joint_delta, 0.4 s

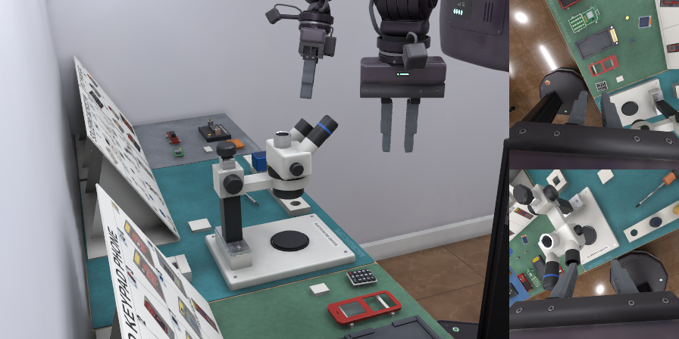R joints 115 38 -108 119 -66 5 18, 460 -76 302, 23 19 -95, -42 -87 -27, 51. L joints 128 51 -125 107 -79 21 23, 466 267 311, -1 0 -100, 88 -47 0, 20. Torso joints 818. Base. Camera 888 914 595, -28 -88 -39, -95 32 -4

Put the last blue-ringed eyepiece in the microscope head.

R432564432391507589333500 L499500500500501499501500 B500500500
